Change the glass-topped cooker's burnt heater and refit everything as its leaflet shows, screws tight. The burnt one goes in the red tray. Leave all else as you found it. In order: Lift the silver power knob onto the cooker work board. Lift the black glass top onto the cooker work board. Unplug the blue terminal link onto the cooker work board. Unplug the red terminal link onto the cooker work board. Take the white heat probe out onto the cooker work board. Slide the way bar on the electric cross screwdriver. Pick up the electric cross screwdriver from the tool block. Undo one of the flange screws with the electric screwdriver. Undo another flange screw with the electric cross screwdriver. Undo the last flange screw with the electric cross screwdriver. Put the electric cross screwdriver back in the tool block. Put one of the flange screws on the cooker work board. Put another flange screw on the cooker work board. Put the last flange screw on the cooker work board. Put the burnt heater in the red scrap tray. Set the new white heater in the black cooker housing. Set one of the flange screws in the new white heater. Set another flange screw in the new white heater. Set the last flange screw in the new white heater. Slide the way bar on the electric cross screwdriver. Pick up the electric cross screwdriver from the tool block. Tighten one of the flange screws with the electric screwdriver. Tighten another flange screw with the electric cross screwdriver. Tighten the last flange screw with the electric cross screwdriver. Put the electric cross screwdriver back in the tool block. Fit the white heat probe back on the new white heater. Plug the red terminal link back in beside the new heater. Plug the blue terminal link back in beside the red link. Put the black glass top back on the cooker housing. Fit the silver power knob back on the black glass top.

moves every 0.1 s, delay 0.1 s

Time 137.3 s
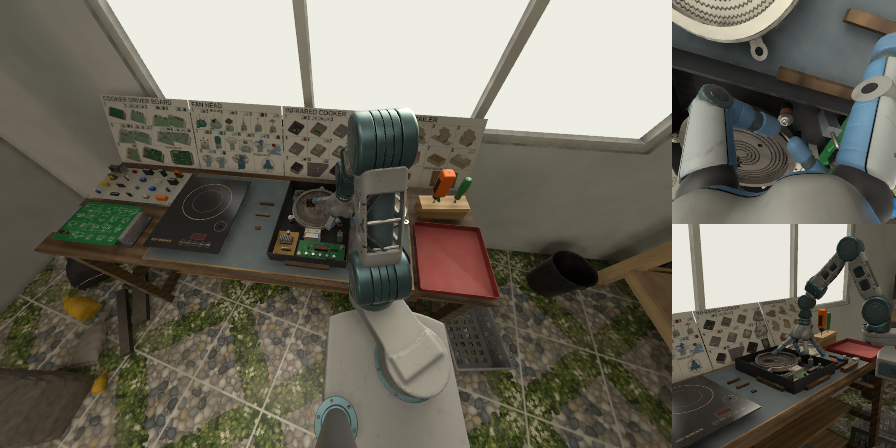C555 R503675376491599508439501420018t500481627i624500638m500519627r376500638e517555326 E503555

hold
hold
hold
hold
R500507500
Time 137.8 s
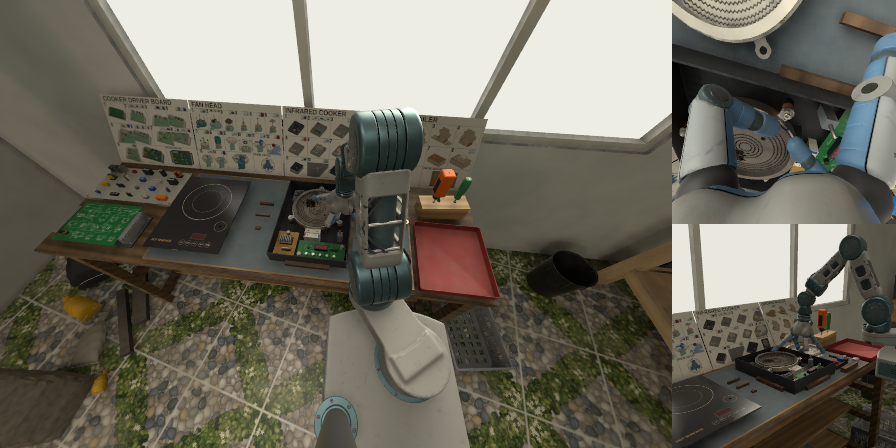C555 R503673377491599507439500420018t500481627i624500638m500519627r376500638e517554324 E503555

R500515499
R500517499
R500515499
R500512500
R501510500
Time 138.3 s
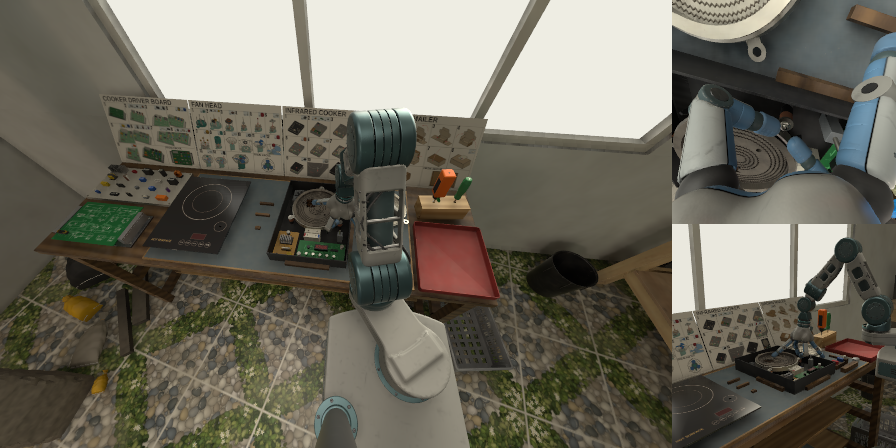C555 R503680376491599507439500420018t500481627i624500638m500519627r376500638e517557329 E503555

R500505500
R500502499
hold
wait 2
R500499500
Rt500505500m500495500
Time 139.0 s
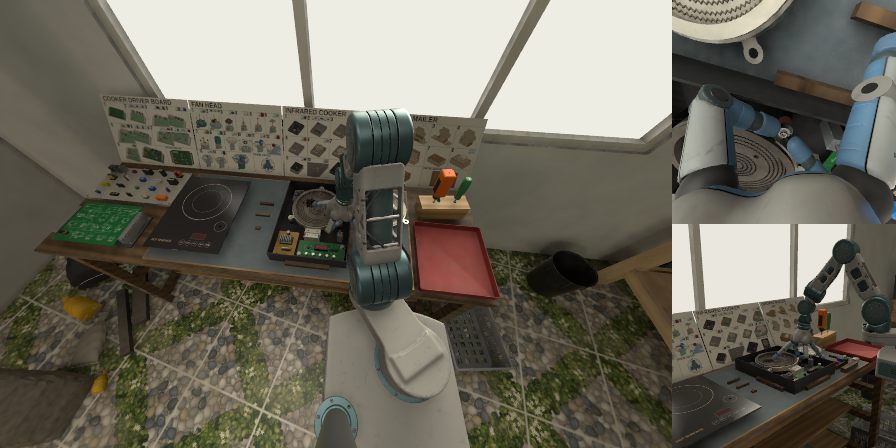C555 R503682376491599507439500420018t500481627i624500638m500519627r376500638e517558331 E503555

hold
Rt500505500m500495500
Rt500505500m500495500
Rt500505500m500495500
Rt500499500m500498500
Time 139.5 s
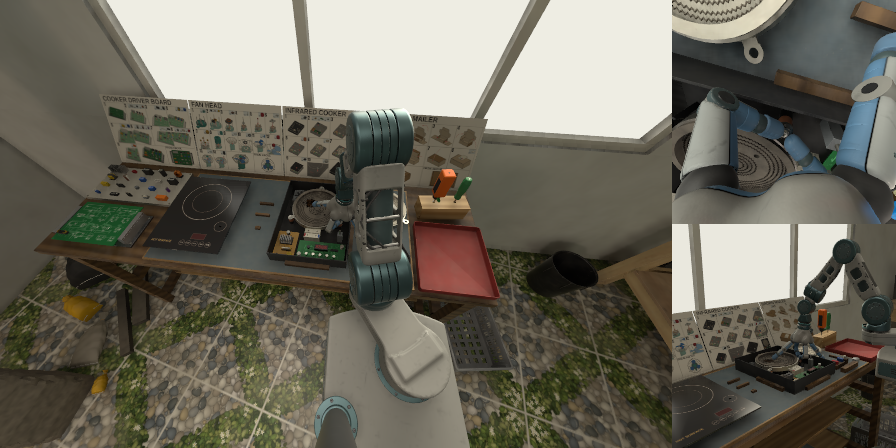C555 R503682376491599508439500420007t500487627i624500638m500513627r376500638e517558331 E503555

Rt500501499i499500500m500498499r501500501
Rt500503498i497500503m500496497r504500503
Ri494500506r506500505
Ri493500506r507500506
Ri493500505r507500505
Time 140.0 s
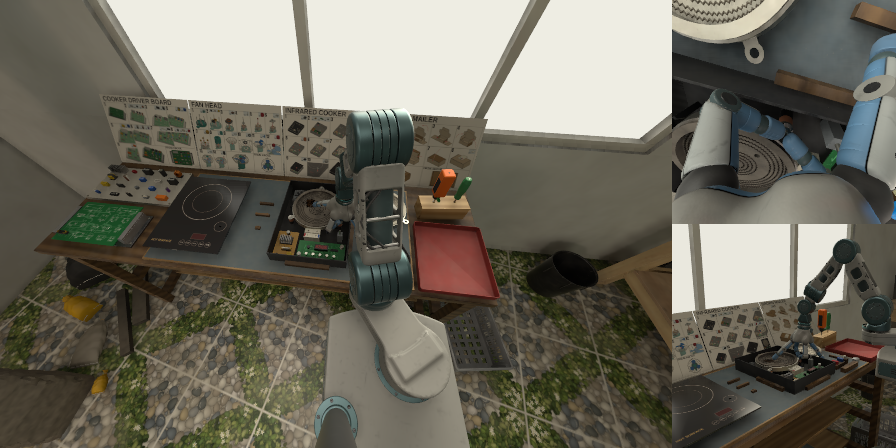C555 R503681376491599508439500420004t500489628i621500641m500512628r379500641e517558331 E503555

Ri496500503r507500505
Ri495500504r507500505
Ri493500505
R500500500i495500503r506500504
R500497500i499500500r507500505
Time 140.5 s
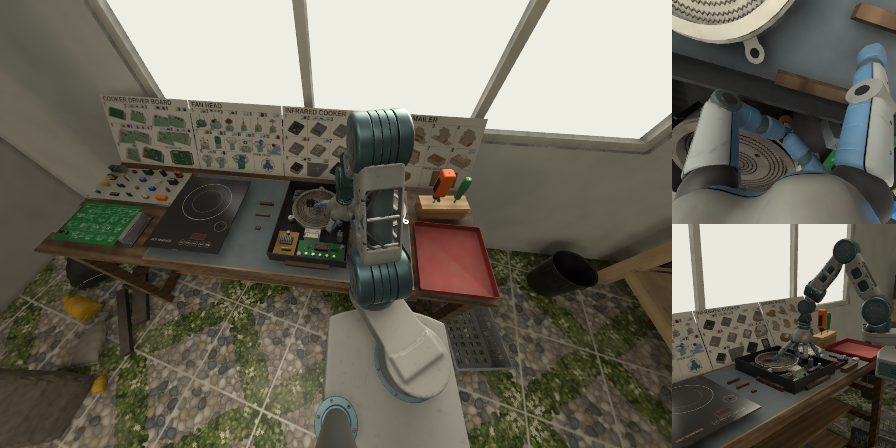C555 R503681377491599508439500420004t500489628i612500648m500512628r385500645e517558331 E503555

R500496500i499500500r507500505
Rt500503497i498500501m500496496
hold
hold
hold
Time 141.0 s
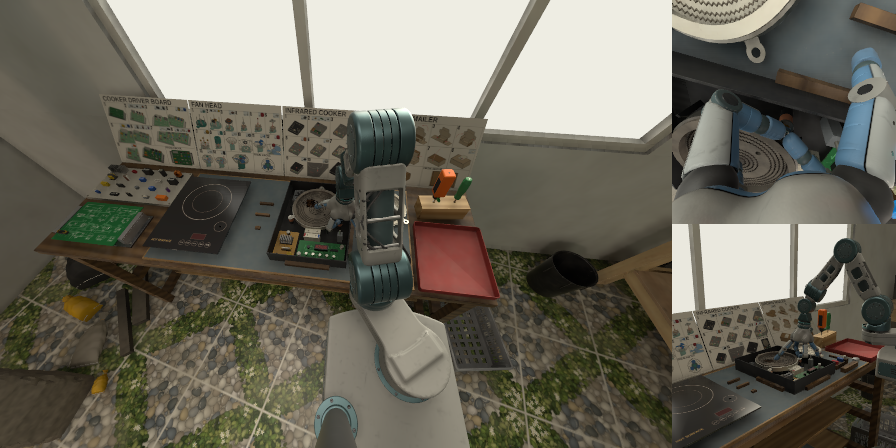C555 R503680377490599508439500420003t500489628i609500650m500511628r389500649e517557330 E503555

R500503500
R500504500t500502498m500497497r501500501
R500504499t500501499m500499499r501500500
R500503500499500500500t500499500m500501500r501500500
Rt500496500m500504500r501500501
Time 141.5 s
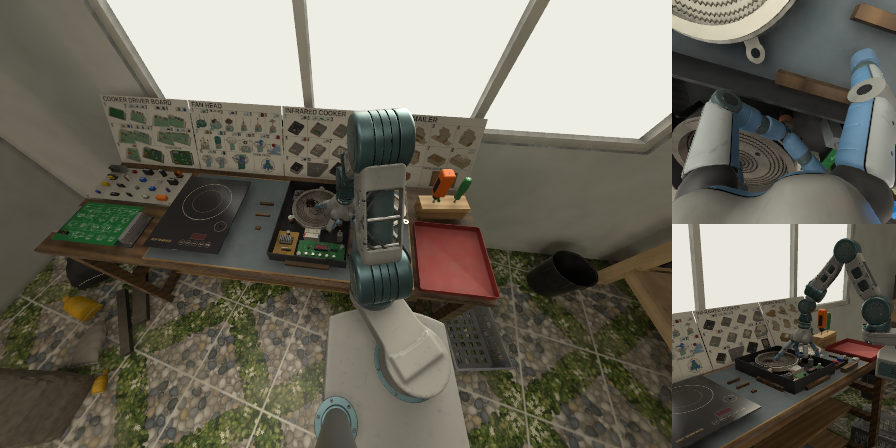C555 R503681377490599508439501420003t500489628i608500650m500512628r389500648e517557330 E503555

Rt500494500m500506500
Rt500492500i508500495m500508500r495500496
Rt500495500i511500493m500505500r492500493
Rt500498500i512500492m500502500r490500491
R500499500i509500493
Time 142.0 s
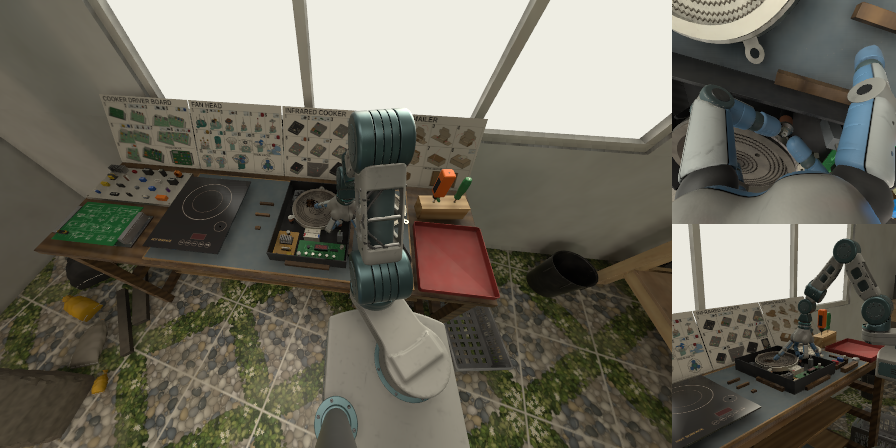C555 R503681377490599508439500420019t500481628i614500646m500519628r384500645e517558331 E503555

R500491500i506500495
R500483500r498500498
R500479500i502500498
R500481500
R500489501i501500499
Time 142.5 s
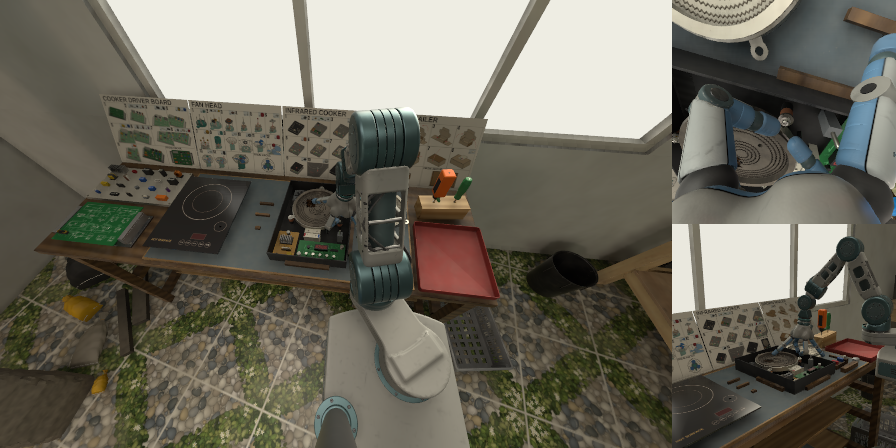C555 R503675377490599507439500420019t500481628i623500639m500519628r377500639e518555327 E503555

hold
hold
R500500500
hold
R500504500e496502501
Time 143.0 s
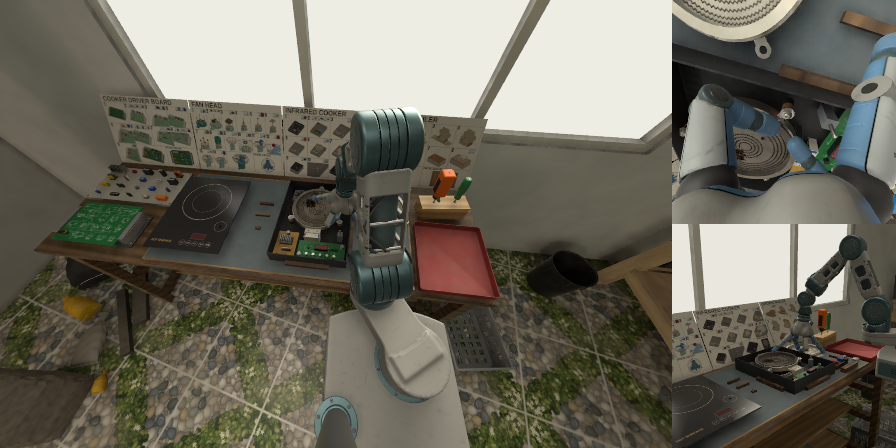C555 R503673377490599507439500420019t500481628i624500638m500519628r376500639e518554325 E503555

R500511499
R500516499
R501517499
R501515499
R500511499
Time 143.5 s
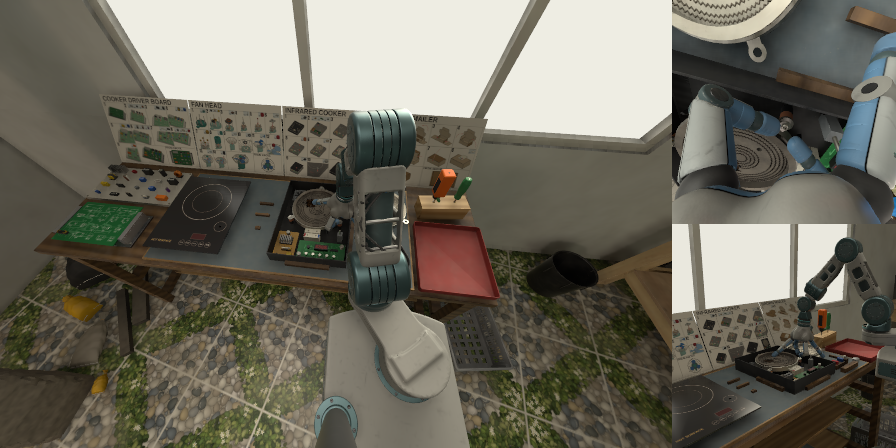C555 R503679376490599507439500420019t500481628i624500638m500519628r376500639e517557328 E503555

R500507500
hold
hold
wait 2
Rt500505500m500495500
hold
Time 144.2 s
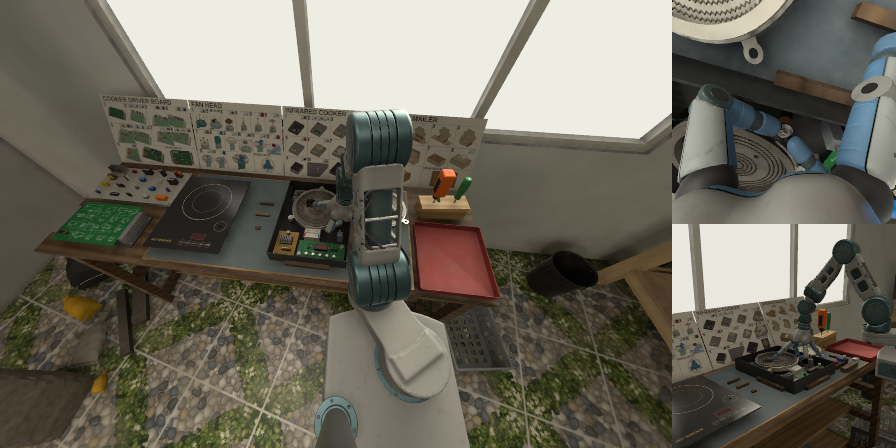C555 R503682376490599507439500420019t500481628i624500638m500519628r376500639e516558331 E503555

Rt500505500m500495500
Rt500505500m500495500
Rt500505500m500495500
Rt500500499m500499499
Rt500501497i498500502m500497496r502500501
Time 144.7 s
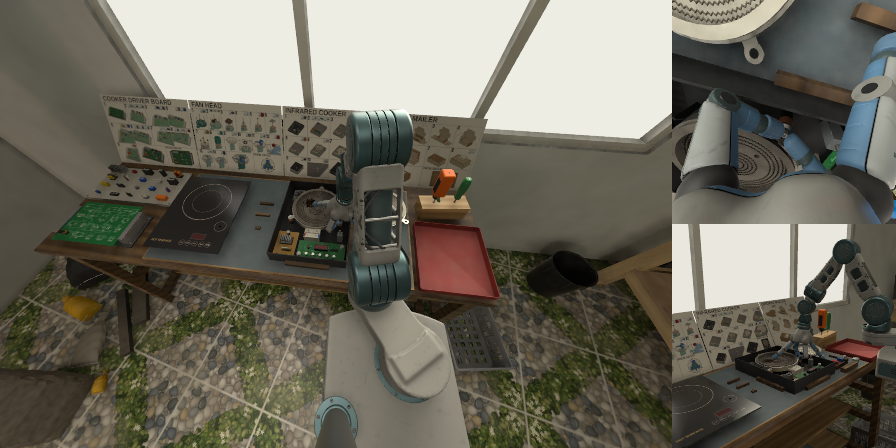C555 R503681377490599507439500420006t500488628i624500638m500513628r376500639e516558331 E503555

Rt500500498i495500504r504500504
Rt500502499i494500505m500497498r507500506
Ri494500505r507500505
Ri493500505r506500505
Ri493500505r506500504
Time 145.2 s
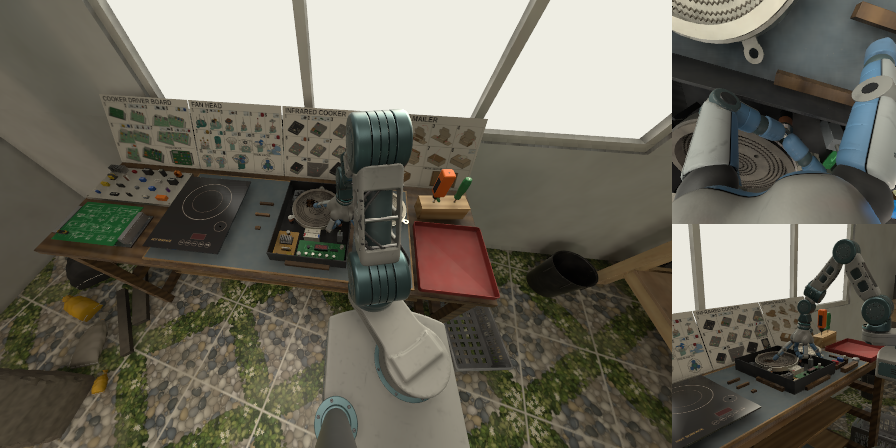C555 R503682376490599507439500420004t500488626i618500643m500512626r382500644e516558331 E503555

Ri493500505r507500505
Ri494500504r505500504
R500500500r507500505
R500497500r505500504
R500496499r502500502
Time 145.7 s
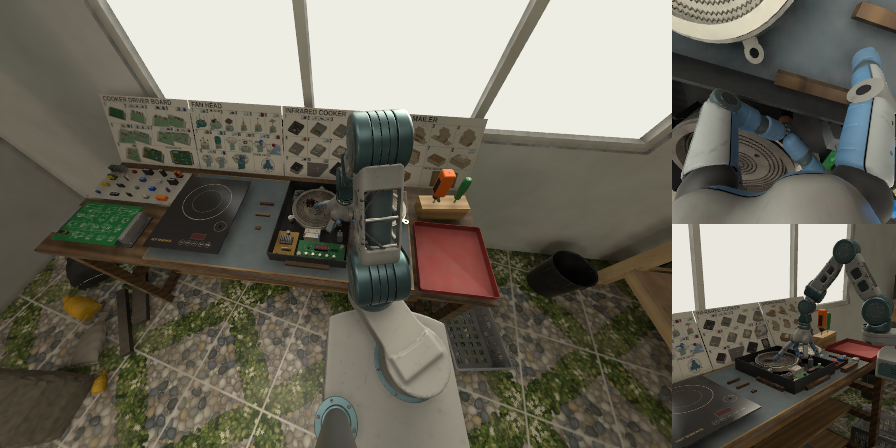C555 R503681376490599508440500420004t500489627i609500650m500512627r385500646e517558331 E503555

hold
R500500500r498500499
hold
hold
R500498500i498500501
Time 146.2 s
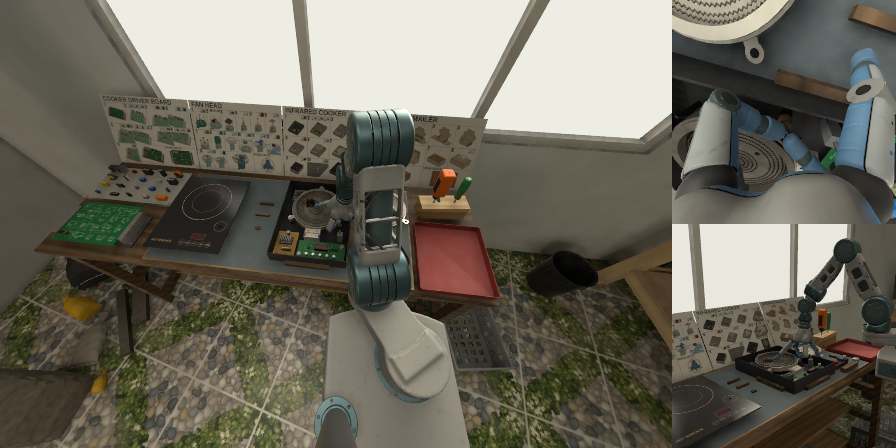C555 R503680376490599507440500420004t500489627i608500650m500511627r386500647e517557330 E503555

R500496500i497500502
R500496500i498500501m500498499
R500496500t500501500i501500499m500499499r499500499
R500494500i504500498r498500498
R500492500i505500497r497500498
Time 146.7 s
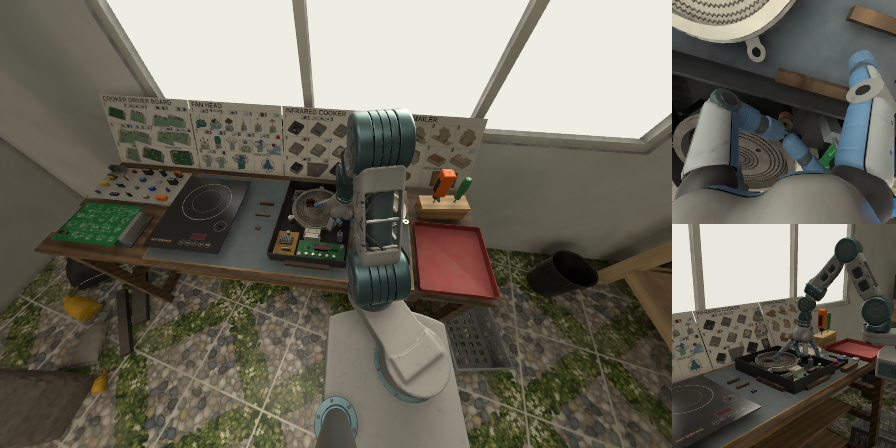C555 R503679376490599507439500420004t500489627i607500651m500512627r385500646e517557329 E503555

R500485500i505500497r497500498
R501476499i505500497m500499499r497500498
R503468493500504500500i504500497
R506466486499509500500i503500497r498500498
R509478479499514499500i504500497
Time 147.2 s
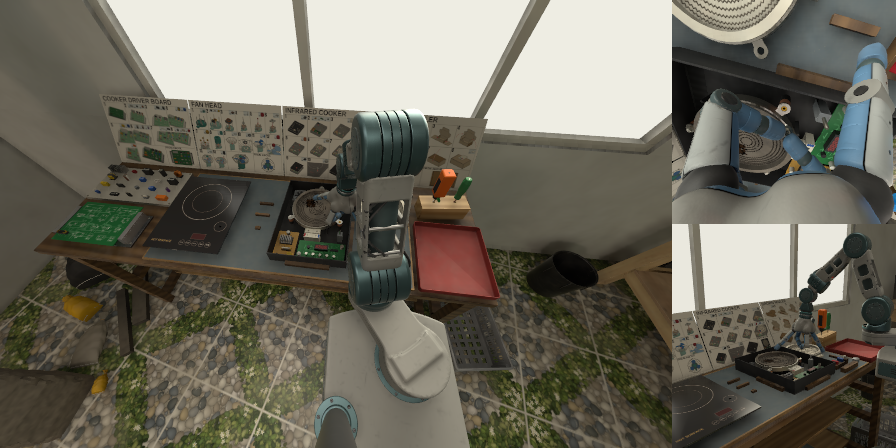C555 R504667374490599508436500423004t500489627i615500646m500512627r382500644e518552320 E503555

R510492474499517499500i505500496
R511499472499519500500r499500499
R511500471498519500500
R512500471498519499500r499500499e494497474
R511500471498519499500i501500499e489498472
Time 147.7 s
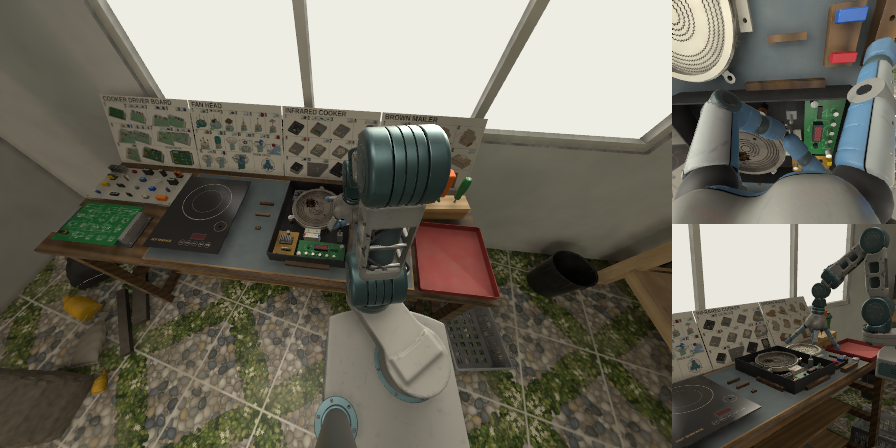C555 R510663359494599509413499451004t500489627i620500642m500512627r381500642e518548301 E503555

R511499471499519499500e487499472
R512499472499518499500e484499473
R512499472499518499500e481500474
R511500471498519499500e481500476
R511502470499518499500e483500479
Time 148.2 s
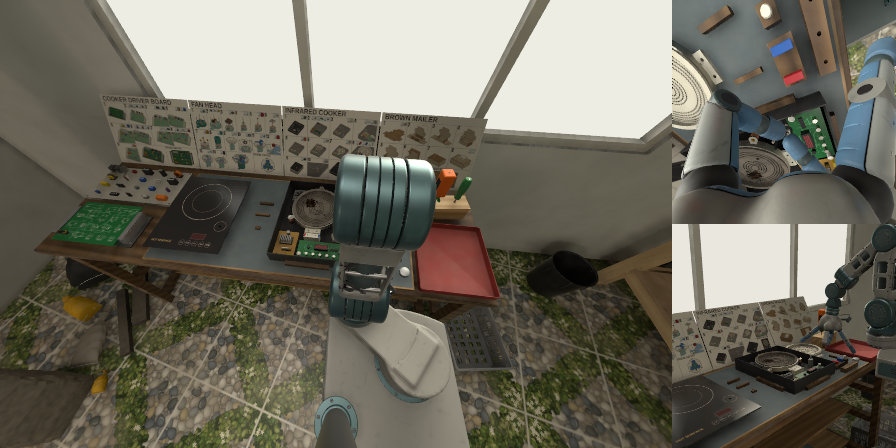C555 R516662345498600509402500480004t500489627i620500642m500512627r380500642e511547289 E503555

R511506471499517499500e487500483
R510514473499514499500e493502492
R508522477499510499500e499503502
R505527481e503505509
R502528483499502500500e506507512
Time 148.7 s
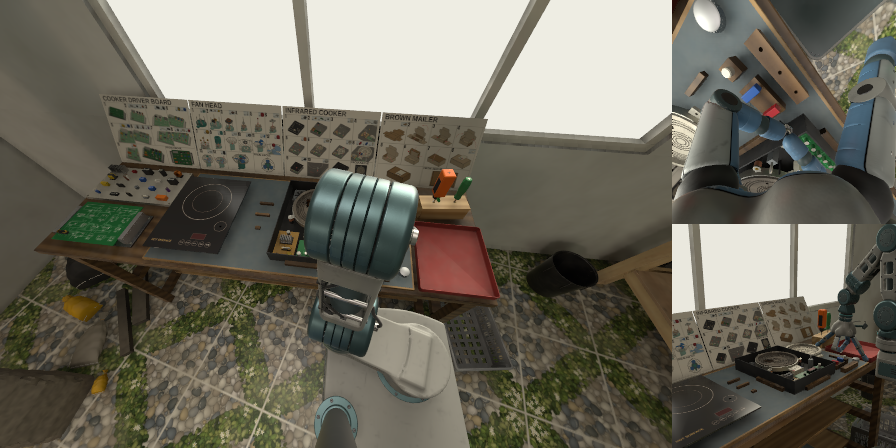C555 R520670331500600508400500505004t500489627i620500642m500512627r380500642e506548283 E503555

R501526486e507508512
R501521490e506507509
R501512495e503503505
hold
hold
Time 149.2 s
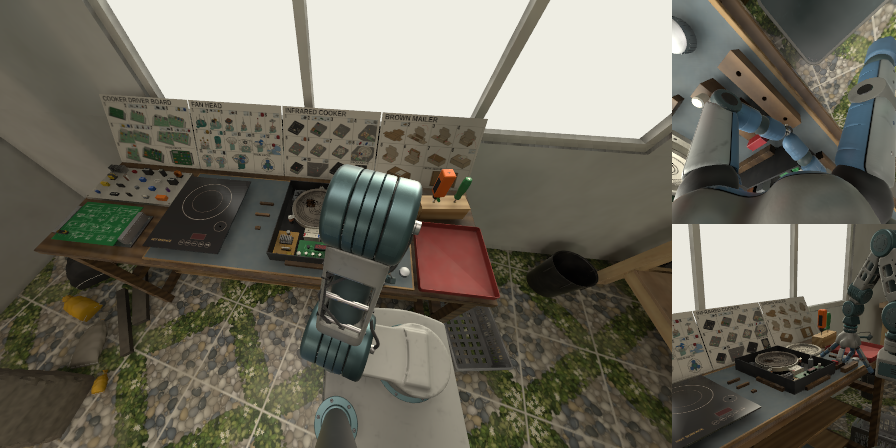C555 R521680326500600507400500506003t500489627i620500642m500512627r380500642e509552289 E503555

R502503497
R503507495
R502507497
R500505500e501503499
hold
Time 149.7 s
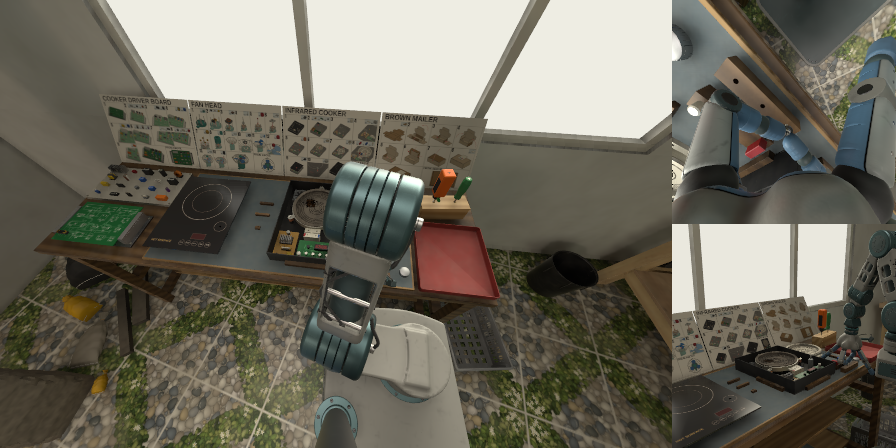C555 R522682325500600507400500506003t500489627i620500642m500512627r380500642e510552290 E503555

hold
hold
hold
hold
R500501500
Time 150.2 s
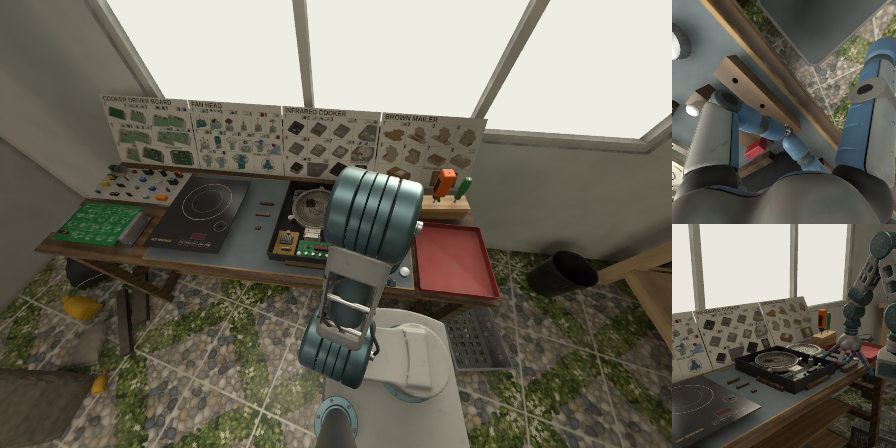C555 R522683325500600507400500506003t500489627i620500642m500512627r380500642e510553290 E503555

R499502501
R499503502e500503499
R499503502
R499502500
R500502500
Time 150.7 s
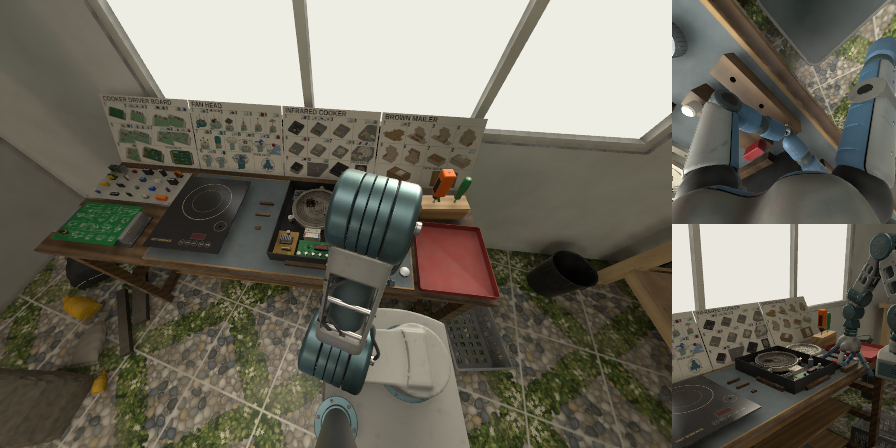C555 R521684325500600507400500506003t500489627i620500642m500512627r380500642e510554290 E503555

R500502499
hold
hold
Re500502495
R500501500
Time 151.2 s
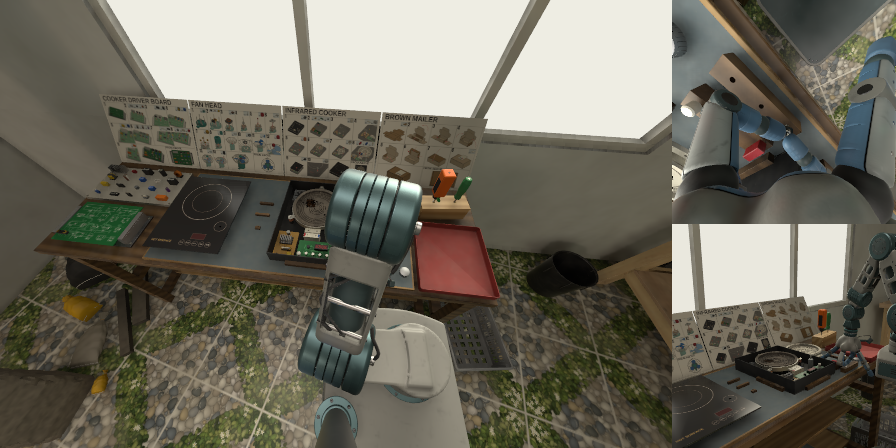C555 R521684325500600507400500506003t500489627i620500642m500512626r380500642e510554290 E503555

R501501499
hold
R501501500e501502496
Re501503497
R500501500
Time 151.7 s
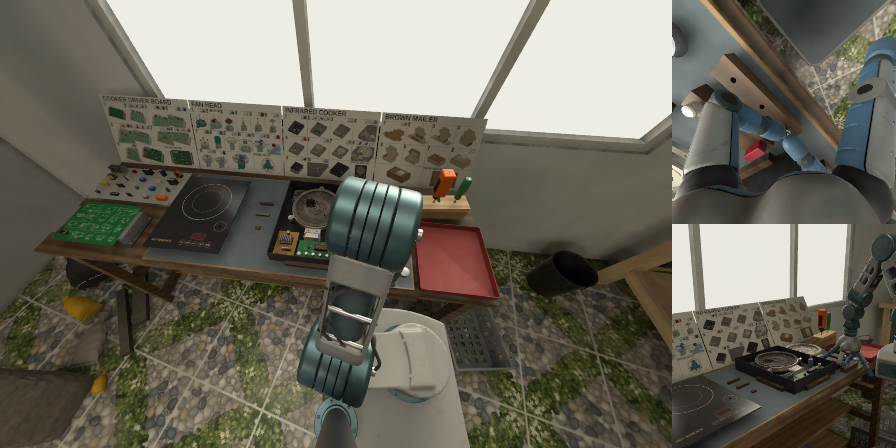C555 R521684325500600507400500505003t500489627i620500642m500512626r380500642e511556288 E503555

R499501501
hold
hold
R499501500
R498501499
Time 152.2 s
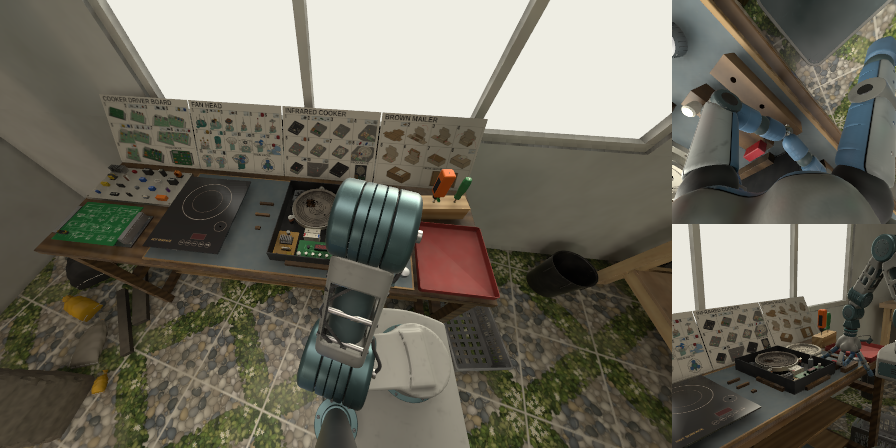C555 R521684325500600507400500506003t500489627i620500642m500511626r380500642e511556288 E503555

hold
R499501499
R500501499
R501501499
hold
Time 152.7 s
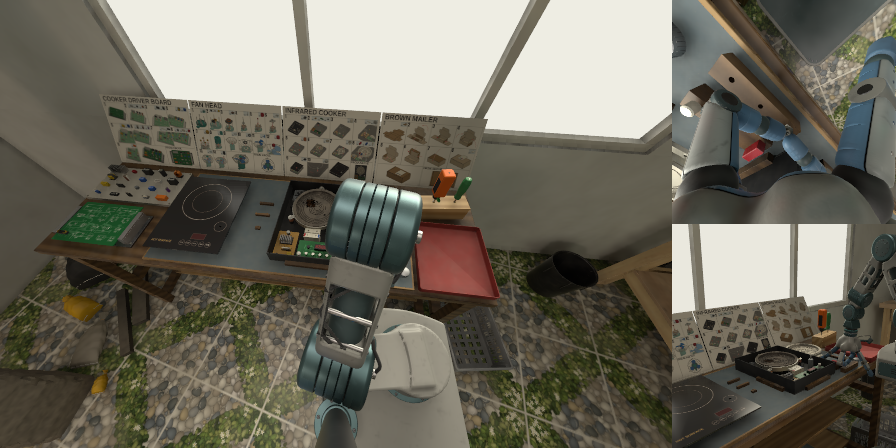C555 R521684325500600507400500506003t500489627i620500642m500511626r380500642e510556287 E503555

hold
R501501500
hold
hold
R500501500
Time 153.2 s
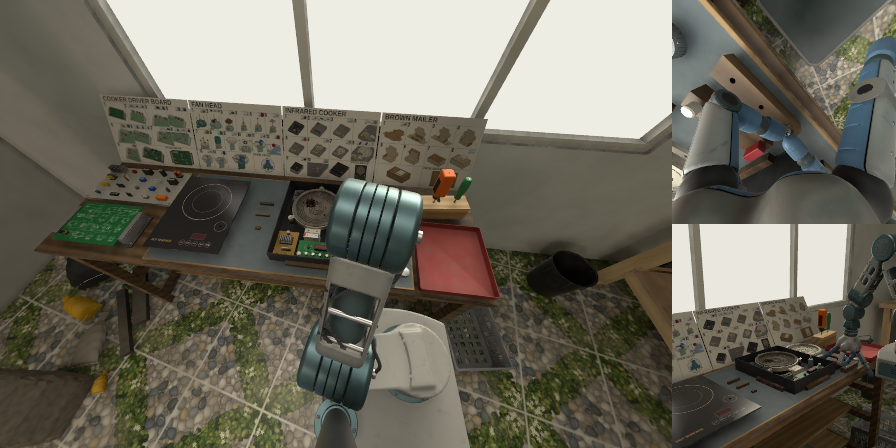C555 R521684325500600507400500505003t500489627i620500642m500511626r380500642e511556288 E503555

hold
hold
hold
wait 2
R500499500
R500496500
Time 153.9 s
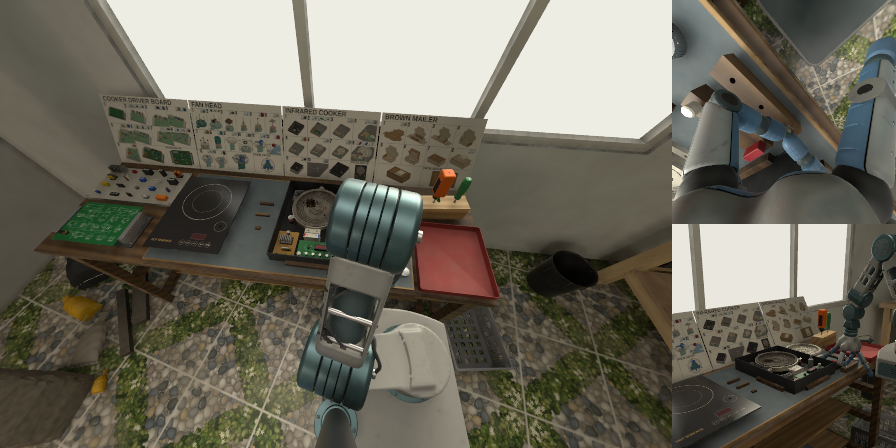C555 R521684325500600507400500505003t500489627i620500642m500511626r380500642e511556288 E503555

R499493501
R499492501
R500493502
R500494502
hold
